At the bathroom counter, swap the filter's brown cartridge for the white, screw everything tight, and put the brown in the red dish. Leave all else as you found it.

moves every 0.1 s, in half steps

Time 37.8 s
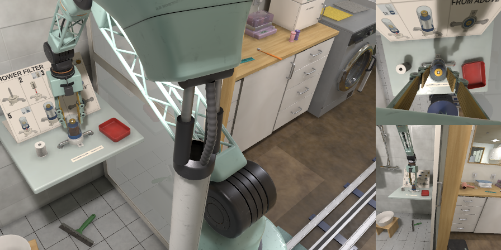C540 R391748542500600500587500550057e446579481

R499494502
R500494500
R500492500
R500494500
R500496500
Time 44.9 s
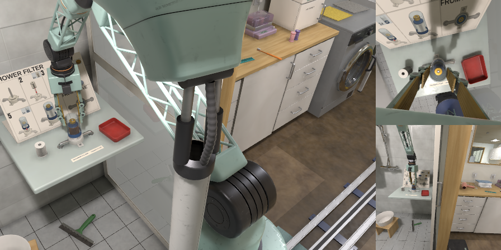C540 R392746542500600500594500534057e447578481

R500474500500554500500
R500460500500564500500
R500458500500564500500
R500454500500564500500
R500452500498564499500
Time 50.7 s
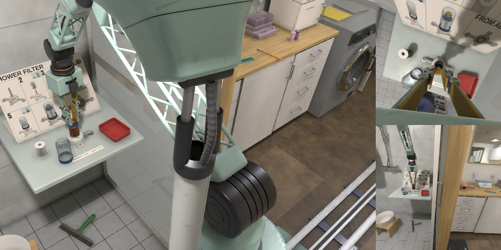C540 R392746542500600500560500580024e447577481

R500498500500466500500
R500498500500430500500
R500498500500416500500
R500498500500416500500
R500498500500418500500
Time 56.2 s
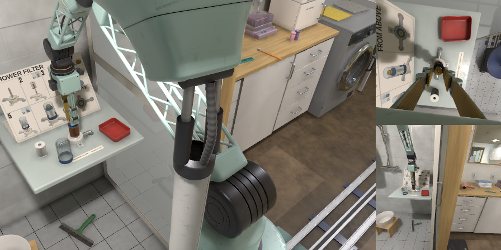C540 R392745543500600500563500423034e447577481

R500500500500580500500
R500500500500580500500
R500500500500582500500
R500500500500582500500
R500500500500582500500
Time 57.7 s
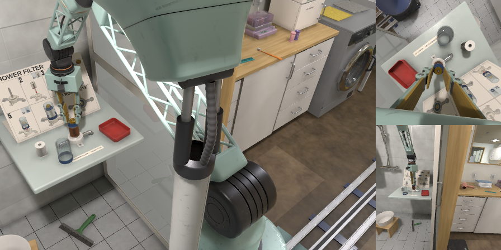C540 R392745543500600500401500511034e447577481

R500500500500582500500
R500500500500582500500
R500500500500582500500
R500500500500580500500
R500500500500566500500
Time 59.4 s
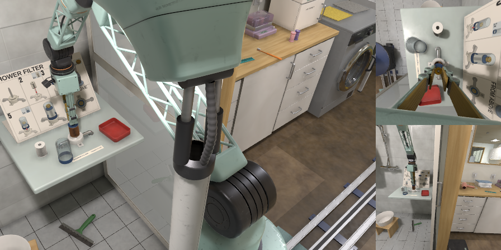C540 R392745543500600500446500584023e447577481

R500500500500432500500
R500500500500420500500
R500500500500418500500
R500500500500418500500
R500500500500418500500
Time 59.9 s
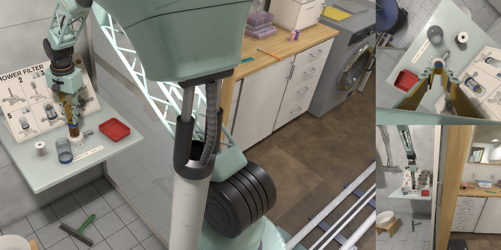C540 R392745543500600500403500525023e447577481

R500500500500418500500
R500500500500418500500
R500500500500418500500
R500500500500420500500
R500500500500420500500
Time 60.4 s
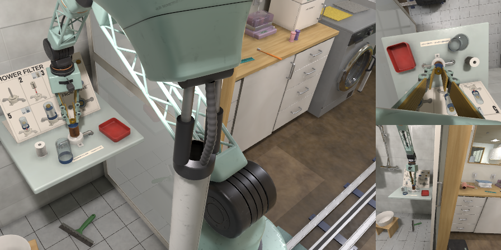C540 R392745543500600500413500451023e447577481

R500500500500418500500
R500500500500418500500
R500500500500418500500
R500500500500418500500
R500500500500418500500
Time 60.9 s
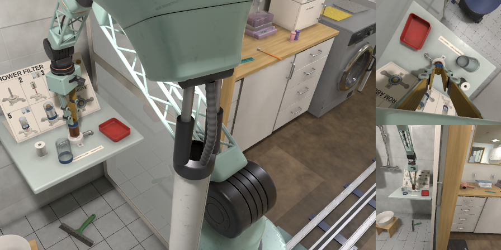C540 R392745543500600500465500407023e447577481

R500500500500418500500
R500500500500418500500
R500500500500420500500
R500498500500418500500
R500498500500418500500
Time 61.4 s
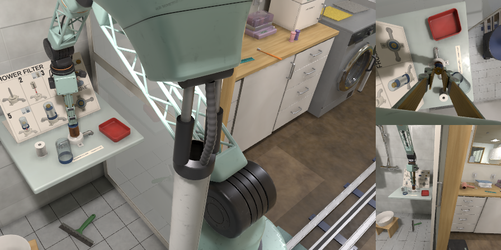C540 R392745542500600500546500411023e447577481

R500498500500418500500
R500498500500418500500
R500498500500420500500
R500498500500418500500
R500498500500418500500
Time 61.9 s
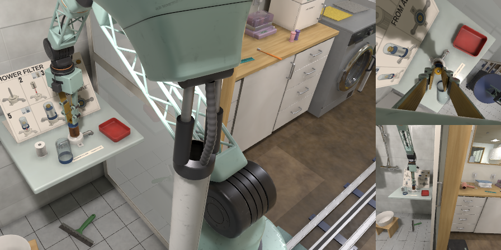C540 R392745542500600500595500468023e447577481

R500498500500418500500
R500498500500418500500
R500498500500418500500
R500498500500418500500
R500498500500428500511
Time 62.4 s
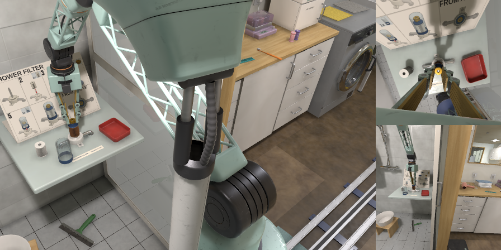C540 R392745542500600500594500535023e447577481

R500498500500458500500
hold
hold
hold
R500502500
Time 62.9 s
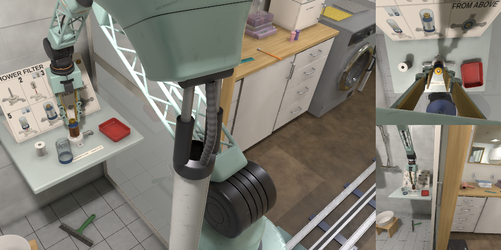C540 R392745542500600500586500552034e447577481

R500502500500510500500
R500500500500540500500
R500500500500570500500
R500500500500582500500
R500500500500582500500
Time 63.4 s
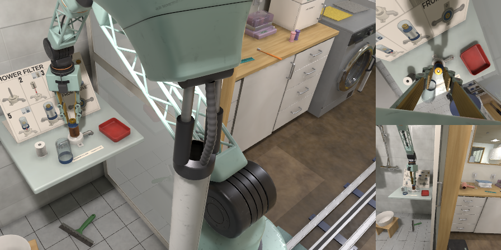C540 R392745543500600500599500511034e447577481

R500500500500582500500
R500500500500582500500
R500500500500582500500
R500500500500582500500
R500500500500582500500
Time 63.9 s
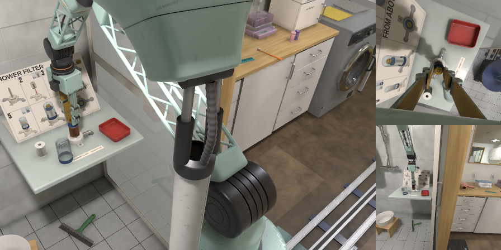C540 R392745542500600500574500433034e447577481

R500500500500582500500
R500500500500580500500
R500500500500582500500
R500500500500582500500
R500500500500582500500
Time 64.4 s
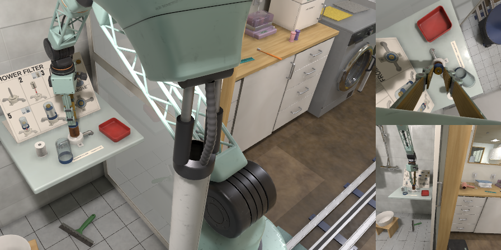C540 R392745542500600500508500400034e447576481

R500500500500582500500
R500500500498582499500
R500500500498580499500
R500500500500580500500
R500500500500582500500
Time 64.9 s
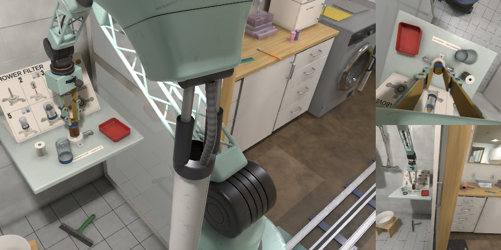C540 R392745543500600500443500418034e447577481

R500500500500582500500
R500500500500582500500
R500500500500582500500
R500500500500582500500
R500500500500582500500
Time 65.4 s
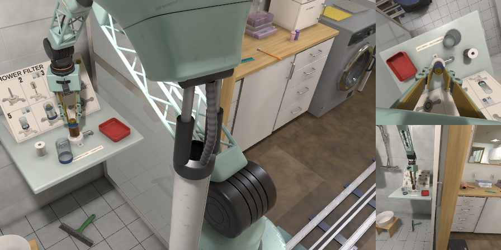C540 R392745543500600500401500489034e447577481

R500500500500580500500
R500500500500580500500
R500500500500582500500
R500500500500582500500
R500500500500580500500
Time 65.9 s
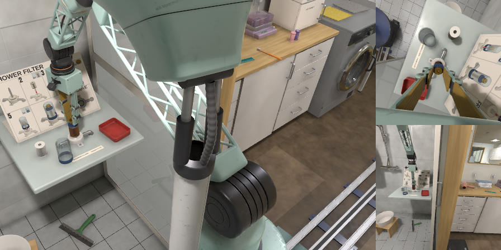C540 R392745543500600500420500560034e447577481

R500500500500582500500
R500500500500566500500
R500500500500534500500
hold
hold
R500500500500498500466
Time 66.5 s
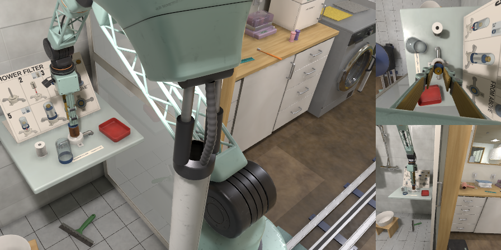C540 R392745543500600500449500586034e447577481

hold
hold
hold
hold
hold
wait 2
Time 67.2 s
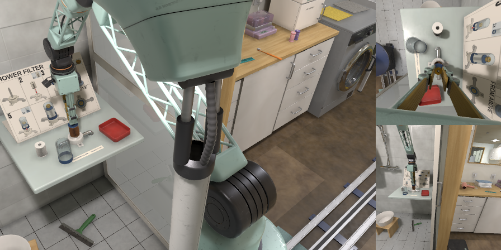C540 R392745543500600500448500586023e447577481

R500500500500466500500
R500500500500432500500
R500500500500418500500
R500500500500420500500
R500500500500420500500
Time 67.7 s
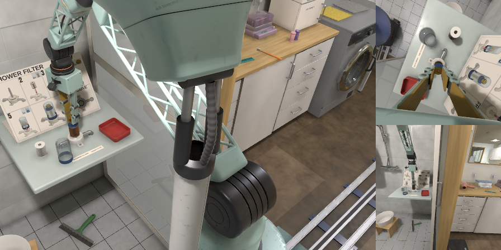C540 R392745543500600500411500546023e447577481

R500500500500418500500
R500500500500418500500
R500500500500418500500
R500500500500418500500
R500500500500418500500
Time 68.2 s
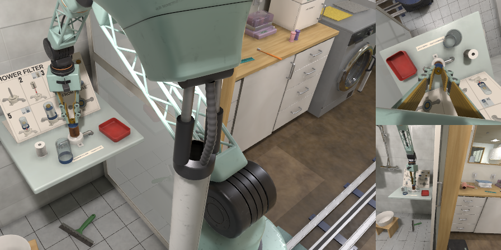C540 R392745543500600500404500472023e447577481

R500500500500418500500
R500500500500418500500
R500500500500418500500
R500500500500418500500
R500500500500418500500
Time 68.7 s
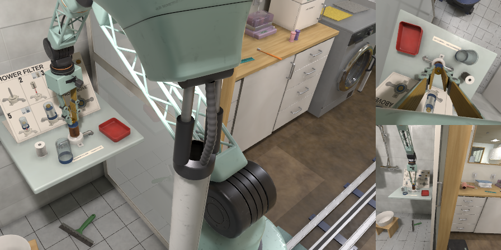C540 R392745543500600500444500417023e447577481

R500498500500418500500
R500498500500418500500
R500498500500420500500
R500498500500420500500
R500498500500418500500
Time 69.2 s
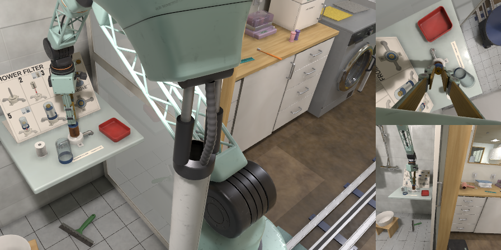C540 R392745543500600500524500403023e447577481

R500498500500418500500
R500498500500418500500
R500498500500418500500
R500498500500418500500
R500498500500418500500
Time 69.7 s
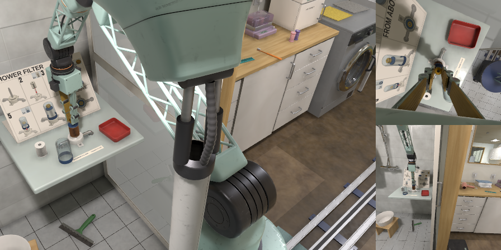C540 R392745542500600500580500440023e447577481

R500498500500418500500
R500498500500418500500
R500498500500418500500
R500498500500418500500
R500498500500418500500
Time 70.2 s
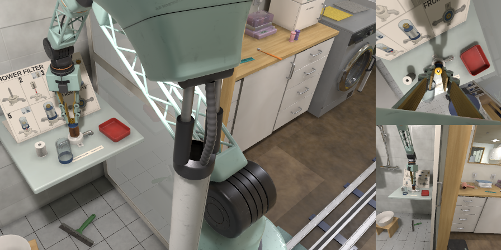C540 R392745542500600500599500513023e447577481

R500498500500428500511
R500498500500460500500
R500498500500488500500
hold
R500502500500510500500
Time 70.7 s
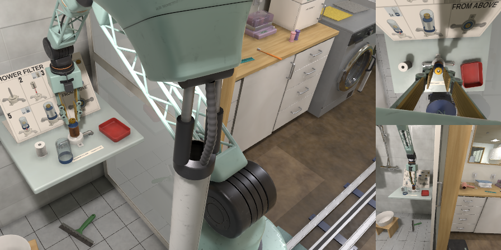C540 R392744542500600500586500552034e447576481

R500502500500542500500
R500500500500570500500
R500500500500582500500
R500500500500582500500
R500500500500582500500
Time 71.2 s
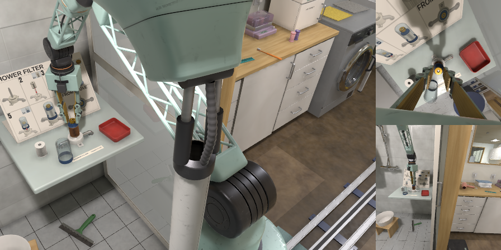C540 R392745543500600500600500496034e447577481

R500500500500582500500
R500500500500582500500
R500500500500582500500
R500500500500580500500
R500500500500580500500
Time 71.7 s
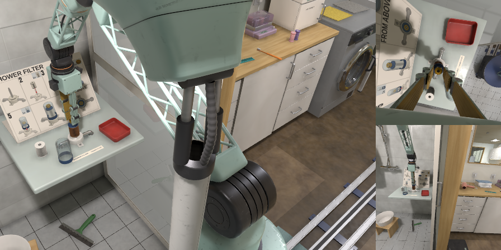C540 R392745543500600500569500428034e447576481

R500500500500582500500
R500500500500582500500
R500500500500580500500
R500500500500582500500
R500500500500582500500
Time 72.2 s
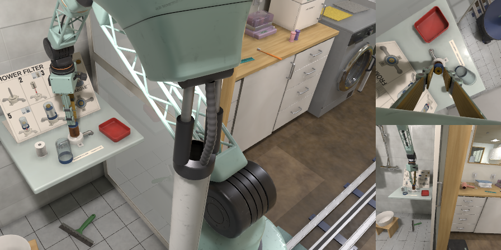C540 R392745543500600500500500400034e447576481

R500500500500582500500
R500500500500582500500
R500500500500582500500
R500500500500582500500
R500500500500582500500
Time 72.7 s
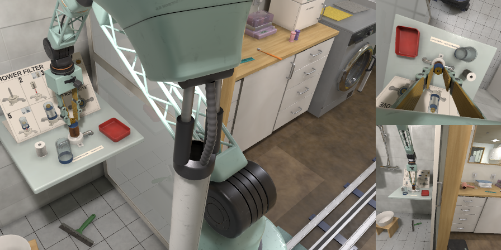C540 R392745543500600500436500423034e447576480

R500500500500580500500
R500500500500580500500
R500500500500580500500
R500500500500582500500
R500500500500582500500
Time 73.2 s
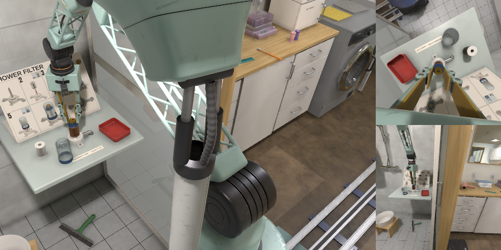C540 R392745543500600500400500496034e447576480

R500500500499582502500
R500500500499582502500
R500500500500582500500
R500500500500582500500
R500500500500582500500
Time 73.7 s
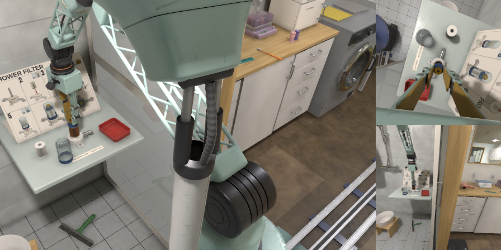C540 R391745543500600500425500567034e447576481

R500500500500566500500
R500500500500534500500
hold
hold
R500500500500498500466
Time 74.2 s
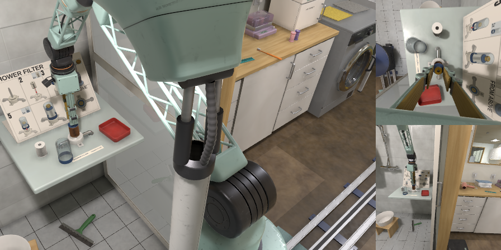C540 R392744543500600500449500586034e447576481

hold
hold
hold
hold
hold
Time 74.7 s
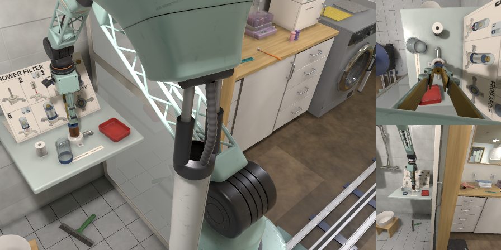C540 R392744543500600500449500586023e447576481

hold
hold
R500500500500466500500
R500500500500432500500
R500500500500418500500
R500500500500418500500
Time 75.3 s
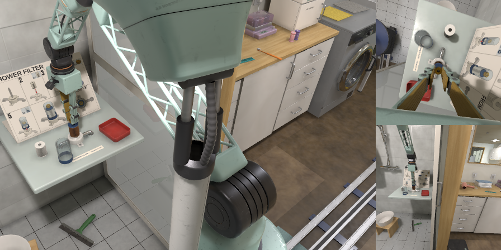C540 R392744543500600500424500565023e447576481

R500500500500418500500
R500500500500420500500
R500500500500418500500
R500500500500418500500
R500500500500418500500
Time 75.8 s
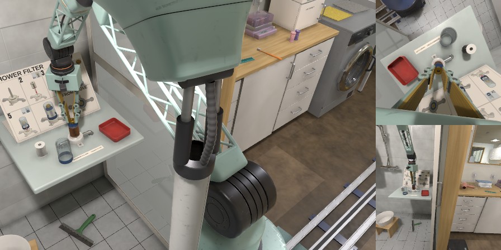C540 R392744543500600500401500486023e447576481

R500500500500418500500
R500500500500418500500
R500500500500420500500
R500500500500418500500
R500500500500418500500
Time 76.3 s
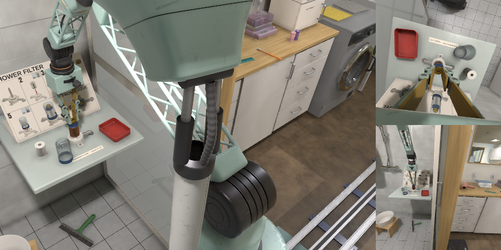C540 R391744543500600500438500422023e447576481

R500500500500418500500
R500500500500418500500
R500500500500418500500
R500500500500418500500
R500500500500418500500
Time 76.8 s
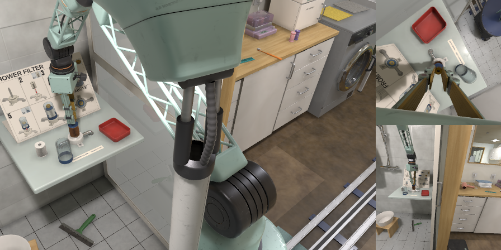C540 R391744543500600500502500400023e447576481

R500500500500418500500
R500500500500418500500
R502500501500418500500
R502500501500418500500
R500500500500420500500
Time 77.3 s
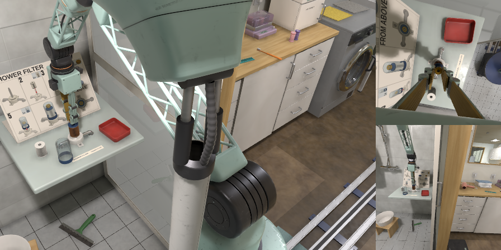C540 R392744542500600500576500435023e447576481

R500500500500420500500
R500500500500418500500
R500500500500418500500
R500500500500418500500
R500500500500418500500
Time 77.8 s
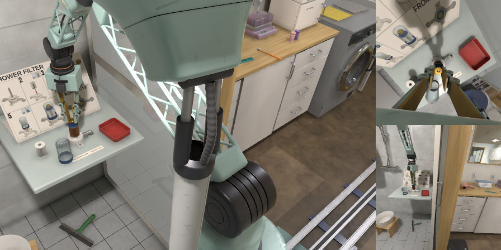C540 R392744542500600500600500506023e447576481

R500500500500420500500
R500498500500430500500
R500498500500458500500
R500496500
R500496500
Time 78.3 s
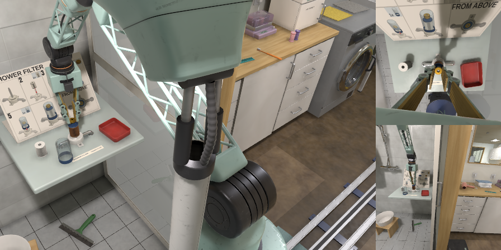C540 R392744542500600500586500552023e447576480

R500494500
R499492502
hold
R500496500
hold
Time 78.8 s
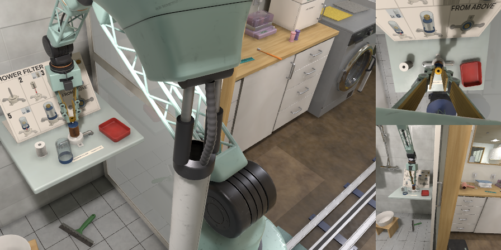C540 R392743543500600500586500551023e448575480

hold
hold
R504480500500526500500
R513464501500554500500
R549470498500564500500
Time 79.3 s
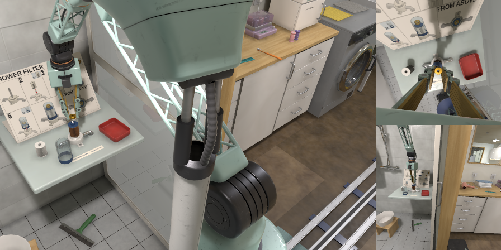C540 R393739543500600500594500534023e449572479

R584496497500564500500
R595534499499564502500
R582562498498566499500
R552596497498564496500
R526606499498564496500
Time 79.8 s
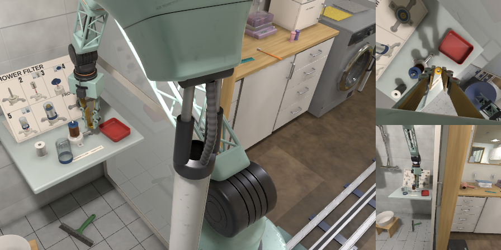C540 R413753542499600499595500469023e457572485

R507600499501564498500
R500588500503564499500
R499562497503564499500
R500540500503560499500
R501522498502538501500
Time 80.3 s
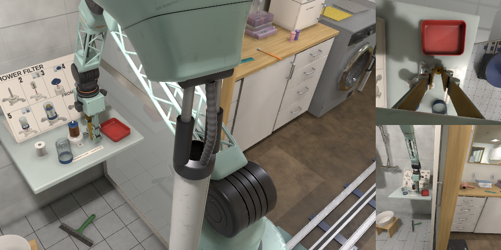C540 R413770542501600499566499425023e452586492

R500512500502514501519
R500504500
hold
hold
hold
hold
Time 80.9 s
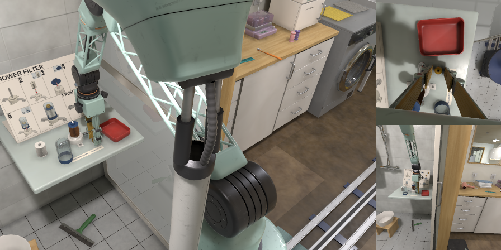C540 R413772542500600500561500421042e452587492

hold
hold
R500476500500478500500
R500448500500456500500
R500418500500446500500
R499406502500446500496
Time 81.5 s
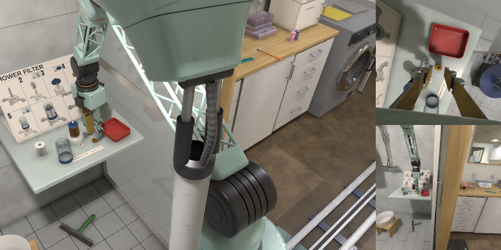C540 R414762542500600501579501439042e454580489

R495400501498448499500
R484400500498448499500
R456420500498448499500
R427442502498446499500
R406476504498448496500
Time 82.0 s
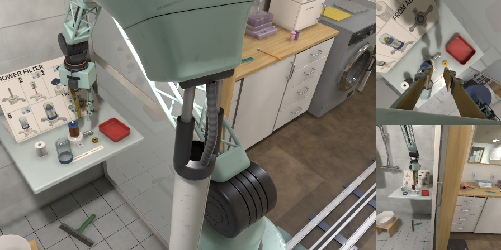C540 R403738542499600500599501489038e456567480

R404502503499448497500
R437532501500448500500
R474548501501446503500
R495550501500446504500
R498536499501452503478
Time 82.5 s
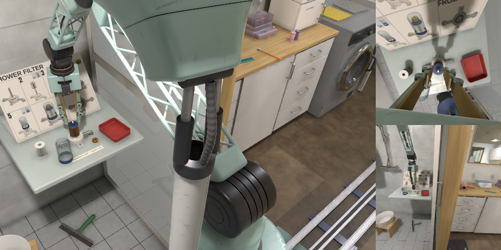C540 R392747543501600499593500538038e447578481

R500518500501470503500
hold
hold
R500500500
hold
hold
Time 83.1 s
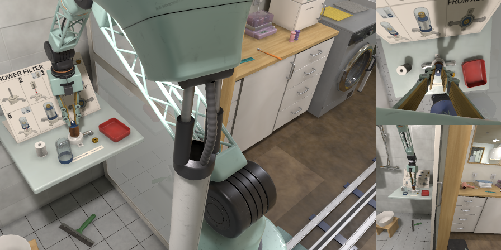C540 R392748543500600500589500545020e447579482

R500500500500500500494
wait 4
R500488500
R500474500
R500460500
R502458497
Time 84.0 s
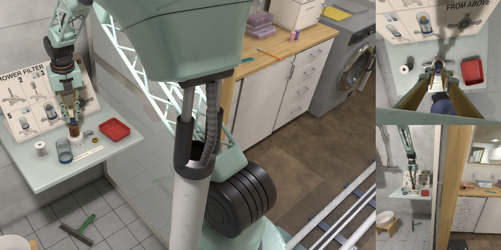C540 R392742543499600500589500545020e448575480

R519460479
R539466460
R555494444
R560524440
R550560448
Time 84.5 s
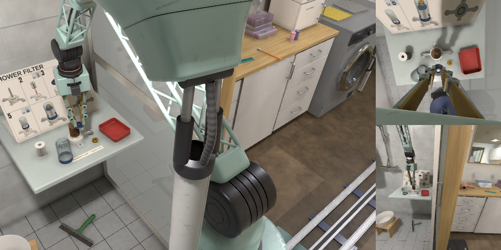C540 R403741531499600501589501545020e453564475

R538578462
R519596479
R508596491
R501584498
R500570500
